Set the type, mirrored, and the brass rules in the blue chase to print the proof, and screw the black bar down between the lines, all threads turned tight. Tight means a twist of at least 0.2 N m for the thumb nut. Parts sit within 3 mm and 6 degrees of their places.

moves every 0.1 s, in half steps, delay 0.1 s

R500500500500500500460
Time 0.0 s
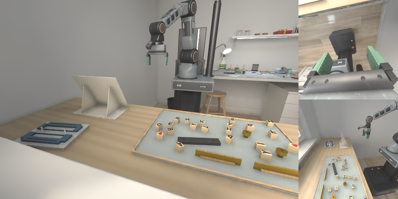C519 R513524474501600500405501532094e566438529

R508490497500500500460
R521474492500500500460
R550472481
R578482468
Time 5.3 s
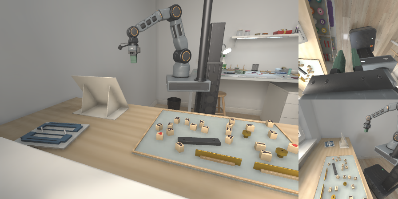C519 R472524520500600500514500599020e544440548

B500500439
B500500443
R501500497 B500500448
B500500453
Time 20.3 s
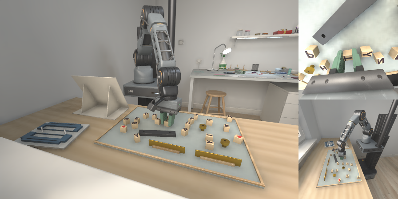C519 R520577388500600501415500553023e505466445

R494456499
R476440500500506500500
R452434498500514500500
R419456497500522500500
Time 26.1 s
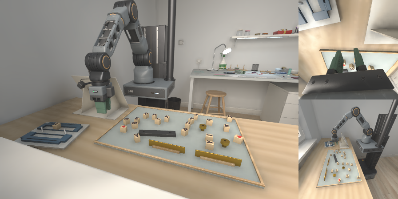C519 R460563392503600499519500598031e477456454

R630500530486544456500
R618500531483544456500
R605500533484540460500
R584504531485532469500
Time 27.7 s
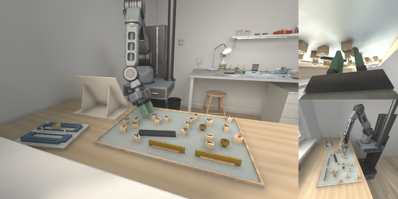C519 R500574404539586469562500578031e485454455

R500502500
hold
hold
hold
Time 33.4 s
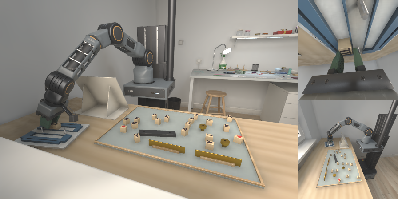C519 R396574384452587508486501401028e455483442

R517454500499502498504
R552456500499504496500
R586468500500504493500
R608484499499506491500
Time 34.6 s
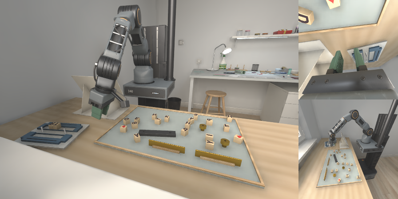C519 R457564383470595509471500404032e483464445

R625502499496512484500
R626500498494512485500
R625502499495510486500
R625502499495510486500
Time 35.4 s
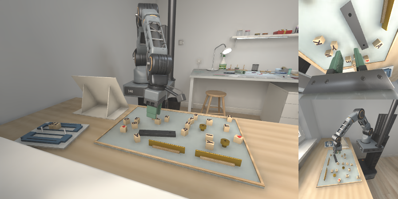C519 R508564382490599505457500410032e501463446

R612500498495506489500
R599504498497506492500
R585510498498506494500
R566518499496504495500
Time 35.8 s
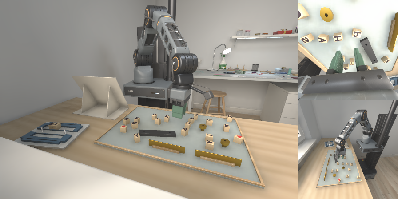C519 R535565382497600502452501412032e513467446

R546526499496502495500
R522528499
R504522499
R500510500
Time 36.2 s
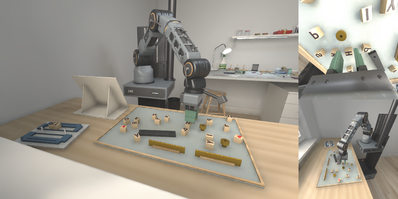C519 R543570382500600501450500413032e516471445

R500502500
hold
hold
R500516500
R500532500
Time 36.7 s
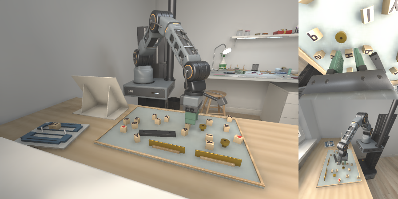C519 R543571382500600500450500413032e516472444

R500528500
R500516500500500500468
hold
hold
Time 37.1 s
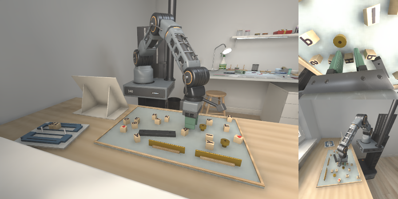C519 R543576382500600501450500413032e517474443

hold
hold
hold
R500496500
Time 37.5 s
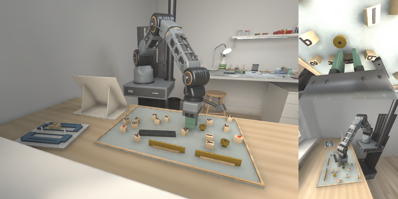C519 R543577382500600501450500413023e517474443

R500478500
R496456501
R473440500502498499500
R447436499502496499500
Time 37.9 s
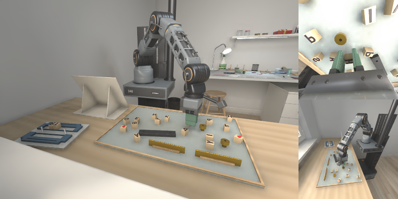C519 R543572382500600500450500413023e516471444

R416458499500494500500
R391482499498492501500
R378496499500492500500
R376500498501490502500
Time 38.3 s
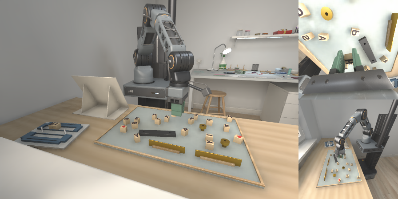C519 R522562381501600500455501411023e503462448

R378500499500490503500
R377500500501490502500
R378500499500488500500
R378500499500488500500
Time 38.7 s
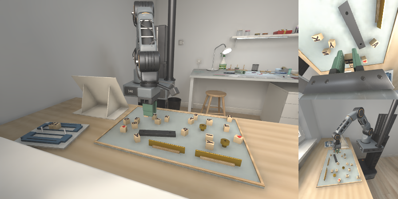C519 R495562381501600501462501407023e491460448

R377500500500488503500
R377500500500488503500
R378500499500488500500
R377500497500488500500
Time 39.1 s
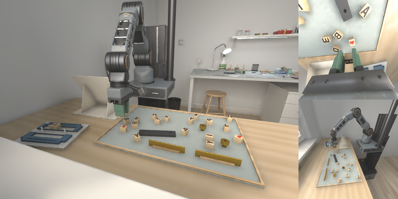C519 R467562382501600500472501404023e478462448

R378502499500490503500
R378500499500490503500
R383500498500490500500
R386500499500492500500
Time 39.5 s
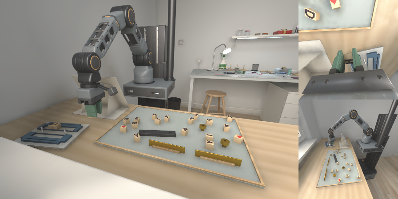C519 R441562381501600500480501402023e466467447

R396502499500494500500
R408506499501494502500
R427518498500496503500
R447526499498498501500
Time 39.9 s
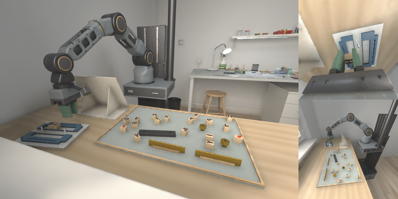C519 R418563381501600501485501401023e456476446

R473528500
R493526500
R500516500
hold
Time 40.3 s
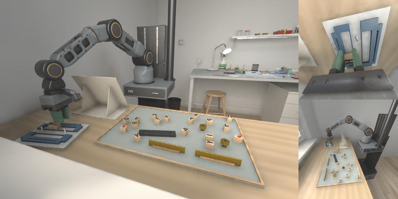C519 R413569381501600500485500401023e453480445

hold
hold
R499516498500498500500
R499532498501498502500
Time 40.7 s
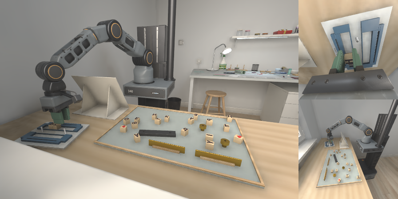C519 R413571381501600500486500401023e453481444

R498528501
R500514503
R500508503
R500510500
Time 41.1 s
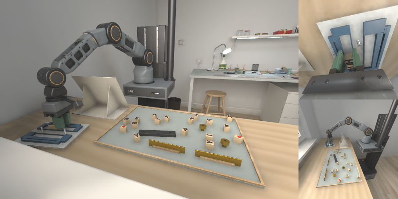C519 R413575382500600501486501401023e452483444

hold
hold
R500500500500500500510
R500500500500500500505
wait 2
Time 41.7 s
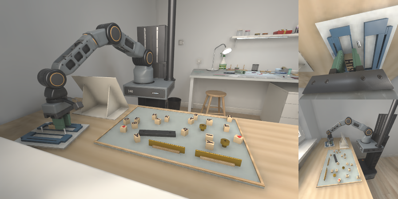C519 R413576382500600501486501401023e452484443

hold
hold
R500496500
R500478500
R506458501500504503510
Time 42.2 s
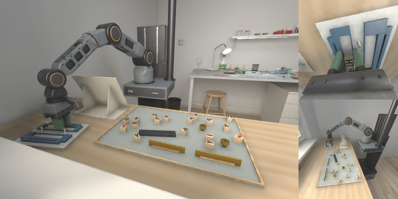C519 R413575382500600501486501401028e453482444

R526444506502516513500
R555442515506530523500
R584460521511544532500
R603484530516554536500
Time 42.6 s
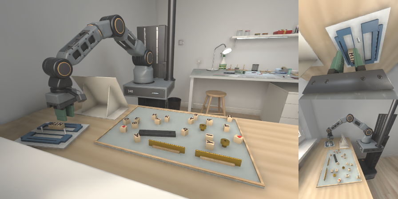C519 R421563384488599505470501405035e463470446

R614496531520558538500
R615496533523554535500
R614498531521544526500
R611502531517532517500
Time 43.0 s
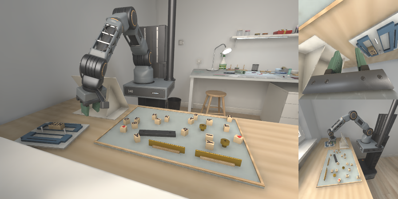C519 R446562390468591528434501425038e479467443

R600502526510516510500
R590506522
R572516517502502499500
R555524512
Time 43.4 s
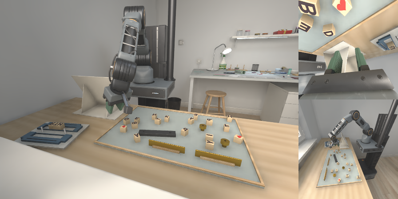C519 R467563396466586537427500432038e488466443

R532528507
R511526502
R503516500
R500504500
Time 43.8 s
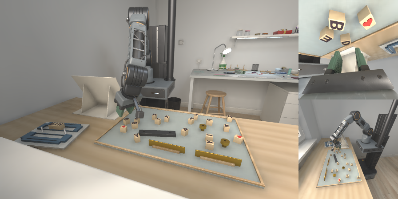C519 R473568397466586537426500432038e490468441

hold
hold
R500518500
R500532500
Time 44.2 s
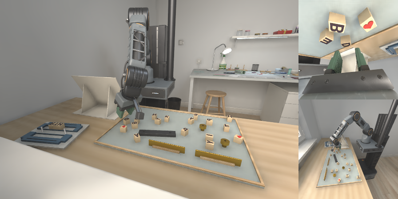C519 R473569397466587537426500432038e490469441

R500528500
R500516500500498500462
hold
hold
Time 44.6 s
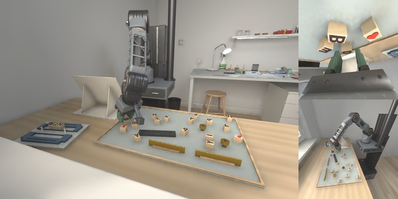C519 R473574397466586537427501432038e490472439

hold
hold
hold
R500496500
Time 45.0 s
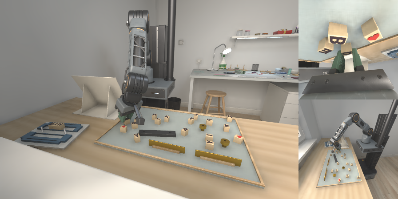C519 R473574397466586537427501432023e490472439

R500478500
R496456501500506500500
R479442498500528500500
R460438492500554500500
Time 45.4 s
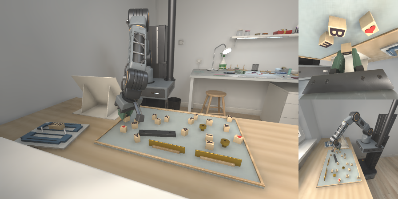C519 R472569397467586538426501433023e490469441

R443458486500574500500
R435484485502584499500
R434498483502588499500
R437500484500590500500
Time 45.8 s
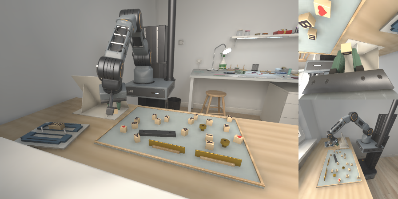C519 R459560394494586550401501488023e475474439

R442500485500588500500
R443502482500588500500
R442502480500588500500
R442500480498588501500
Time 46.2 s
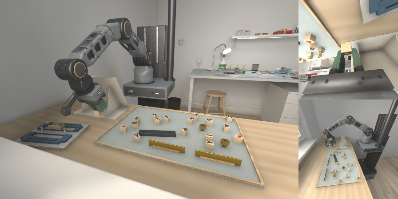C519 R446560390527586543415500553023e461482439

R440500479498586501500
R435500475500588500500
R430504474500586500500
R427506474498582501500
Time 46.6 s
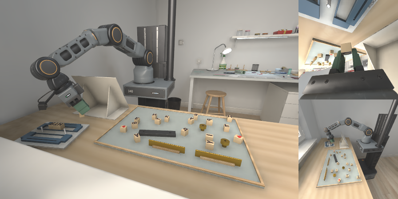C519 R432560385548586517467500594023e450487443

R435516478498566501500
R451526483500548500500
R473530490500528500500
R489528495498512501500
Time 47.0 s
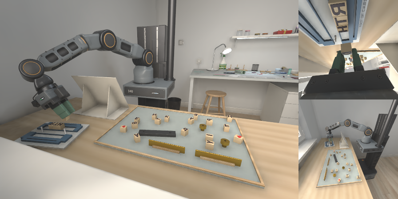C519 R420564381551586495511499599023e444492446

R499516498
hold
hold
R498518501
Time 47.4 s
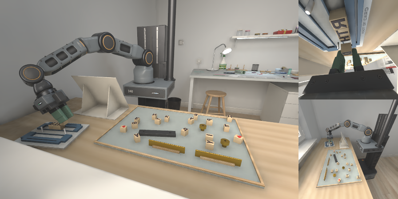C519 R419567380550586493514500599023e444493445

R497532502
R497528502
R498514501
R501510502
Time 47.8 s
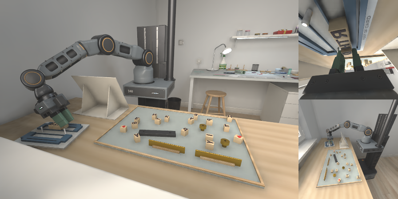C519 R419572381550586493514500599023e443496445

R500510500
hold
hold
R500502500500500500510
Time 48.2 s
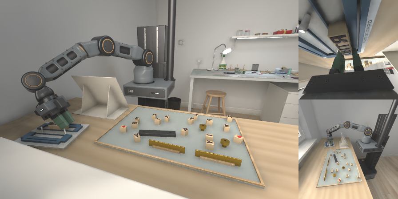C519 R419573381550586493514500599023e443497445

R500502500500500500505
hold
hold
R500496500
R502476499
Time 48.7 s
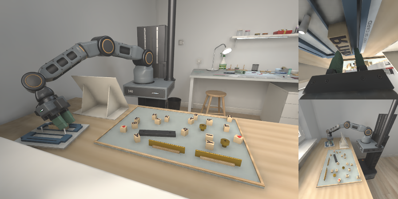C519 R419574381550586493514500599028e443497445

R510456500501498502509
R542454497501490504500
R580464492500484507500
R605480488501478509500
